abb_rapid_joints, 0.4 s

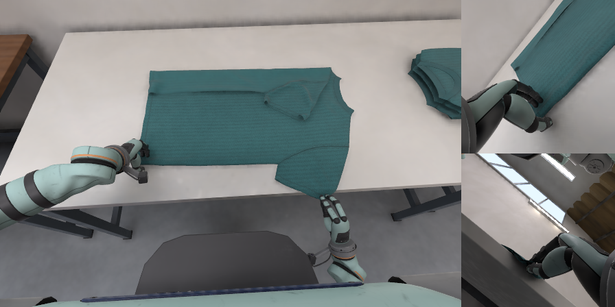R joints -28 13 -8 84 -24 87 -16, 269 -264 801, 98 18 -7, 7 1 100, 0, tips 14 29 105, 18 40 105, 3 37 104. L joints 22 60 -47 127 40 -80 86, 396 225 813, 0 0 -100, -100 8 0, 31, tips 13 -18 104, 18 -61 105, 3 -62 105. Torso joints 264. Base. Head -3 56. Camera 112 -4 1372, 47 -3 -88, -5 -100 1
T_ROB_R: MoveAbsJ [-27.7,13.0,-7.8,84.2,-24.2,87.5,-15.6], vmax, fine, tool0;
T_ROB_R: g_MoveTo 0.0;
T_ROB_R: Set_thumb [13.5,29.4,105.3];
T_ROB_R: Set_index [17.8,39.7,104.7];
T_ROB_R: Set_middle [3.0,37.2,104.3];
T_ROB_L: MoveAbsJ [22.4,59.7,-46.7,126.5,40.4,-80.0,86.4], vmax, fine, tool0;
T_ROB_L: g_MoveTo 31.2;
T_ROB_L: Set_thumb [13.0,-17.9,104.3];
T_ROB_L: Set_index [18.0,-61.4,105.2];
T_ROB_L: Set_middle [3.4,-62.0,104.9];
Set_torso [264.2];
Set_base [0.0,0.0,0.0];
Set_head [-2.9,56.1];

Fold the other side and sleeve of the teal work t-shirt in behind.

T_ROB_R: MoveAbsJ [-27.7,13.0,-7.8,84.2,-24.2,87.4,-15.6], vmax, fine, tool0;
T_ROB_R: Set_thumb [16.6,61.5,89.2];
T_ROB_R: Set_index [14.9,20.1,94.3];
T_ROB_R: Set_middle [4.7,29.3,99.3];
T_ROB_L: MoveAbsJ [23.0,59.3,-46.8,125.5,40.9,-79.7,85.8], vmax, fine, tool0;
T_ROB_L: g_MoveTo 25.0;
T_ROB_L: Set_thumb [13.0,-22.4,104.2];
T_ROB_L: Set_index [18.0,-54.7,105.3];
T_ROB_L: Set_middle [3.4,-56.0,105.0];
Set_base [-0.1,0.0,0.0];
